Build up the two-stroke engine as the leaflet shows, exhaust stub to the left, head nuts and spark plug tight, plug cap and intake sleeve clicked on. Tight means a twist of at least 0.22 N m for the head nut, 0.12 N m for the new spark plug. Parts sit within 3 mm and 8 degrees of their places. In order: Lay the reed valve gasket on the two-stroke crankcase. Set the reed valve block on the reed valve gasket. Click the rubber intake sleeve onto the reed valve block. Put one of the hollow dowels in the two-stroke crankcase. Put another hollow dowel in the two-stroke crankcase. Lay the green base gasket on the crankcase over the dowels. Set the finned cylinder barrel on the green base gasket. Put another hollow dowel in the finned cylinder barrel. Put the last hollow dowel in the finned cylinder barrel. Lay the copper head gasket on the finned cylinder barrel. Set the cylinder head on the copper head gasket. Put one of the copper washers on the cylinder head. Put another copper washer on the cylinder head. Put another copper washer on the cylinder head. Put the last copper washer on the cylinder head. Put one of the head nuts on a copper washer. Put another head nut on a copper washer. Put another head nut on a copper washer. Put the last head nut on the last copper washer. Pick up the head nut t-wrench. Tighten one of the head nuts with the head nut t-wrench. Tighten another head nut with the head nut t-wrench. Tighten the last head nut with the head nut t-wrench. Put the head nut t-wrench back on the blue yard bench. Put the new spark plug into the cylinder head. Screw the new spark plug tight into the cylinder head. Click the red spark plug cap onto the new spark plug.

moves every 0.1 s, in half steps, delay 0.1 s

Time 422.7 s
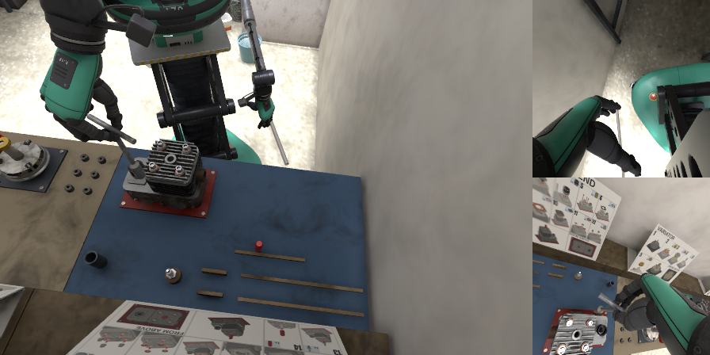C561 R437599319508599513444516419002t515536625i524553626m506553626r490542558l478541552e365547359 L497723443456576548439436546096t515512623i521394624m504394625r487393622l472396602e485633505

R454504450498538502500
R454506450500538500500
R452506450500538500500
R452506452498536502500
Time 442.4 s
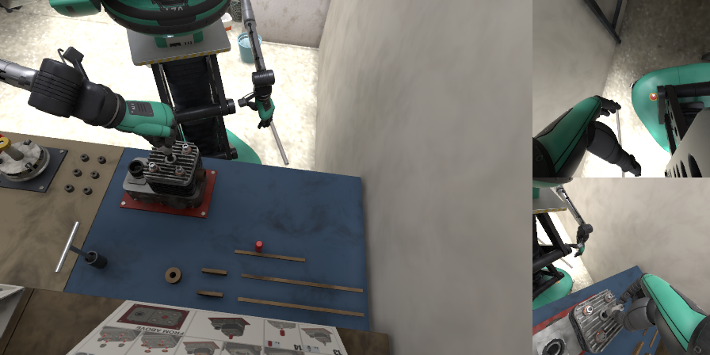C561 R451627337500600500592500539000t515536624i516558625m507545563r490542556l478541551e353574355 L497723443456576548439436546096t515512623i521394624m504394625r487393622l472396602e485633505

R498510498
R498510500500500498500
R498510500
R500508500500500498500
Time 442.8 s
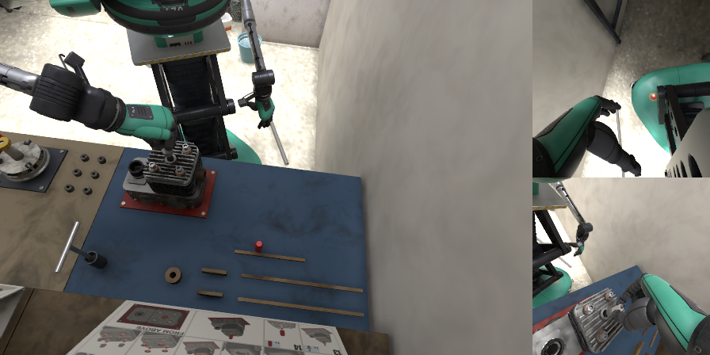C561 R451629337501600500592499539000t515536624i516558625m507545563r490542556l478541551e352575356 L497723443456576548439436546096t515512623i521394624m504394625r487393622l472396602e485633505

R500508500
R500510500
R500510500
R500510500
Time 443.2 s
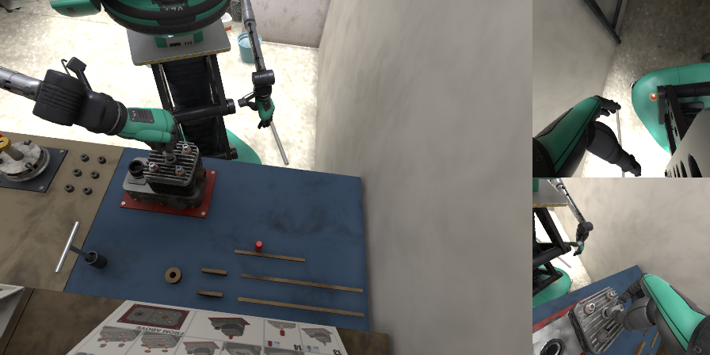C561 R451631337502600500592498539000t515536624i516558625m507545563r490542556l478541551e352576356 L497723443456576548439436546096t515512623i521394624m504394625r487393622l472396602e485633505

R500510500
R500508500
R500504500
R500500500
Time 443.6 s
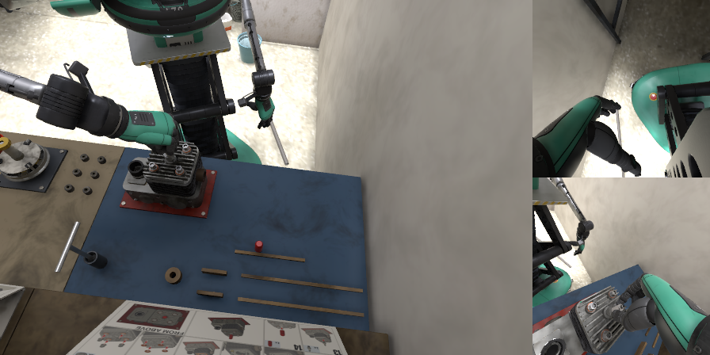C561 R451633337502600500592498539000t515536624i516558625m507545563r490542556l478541551e352577355 L497723443456576548439436546096t515512623i521394624m504394625r487393622l472396602e485633505

hold
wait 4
R502498500500524502500
R504498500501550504500t502511496r500501500
R502498500501568504500e477472519
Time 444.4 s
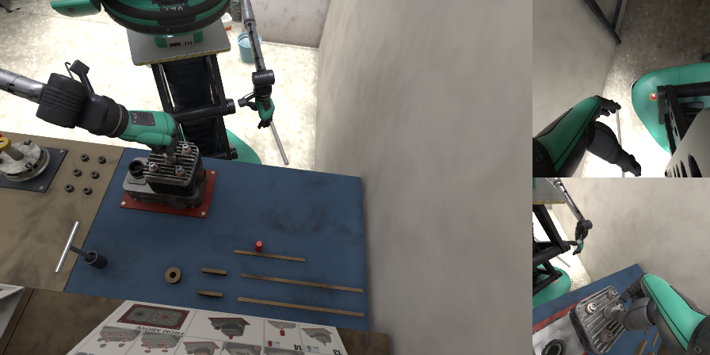C561 R451633337501600500596499528000t515536624i516558625m507545563r490542556l478541551e350575357 L497723443456576548439436546096t515512623i521394624m504394625r487393622l472396602e485633505

R502498500500576502500t502511497i501490497
R502498500498582500500i501491497
R500498500500582500500
R500498500500582500500
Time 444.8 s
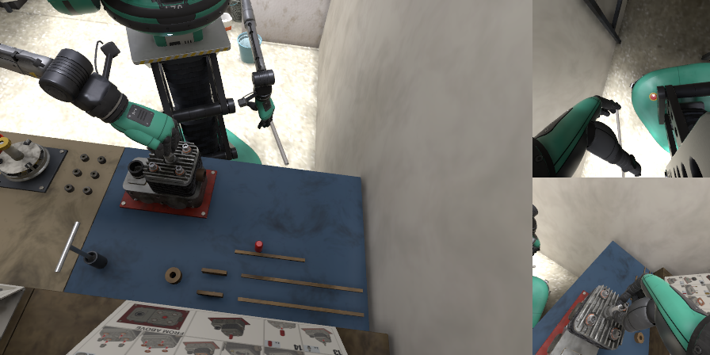C561 R451633337500600500596500473000t515535625i516557625m507545563r490543556l478541551e346570361 L497723443456576548439436546096t515512623i521394624m504394625r487393622l472396602e485632505

R502500500500586502500
R502500500498594502500
R500500498498600502500
R500500498498608502500
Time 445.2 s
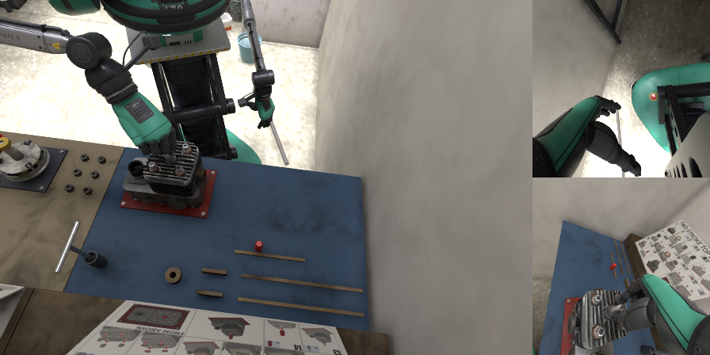C561 R451633337500600500560500420000t514536625i516557625m507545563r490543556l478541551e354567356 L497723443456576548439436546096t515512623i521394624m504394625r487393622l472396602e485632505

R500500498500614502500e606472455
R500498498500616502500
R500498498500616504500
R500500500500616504500e615484480
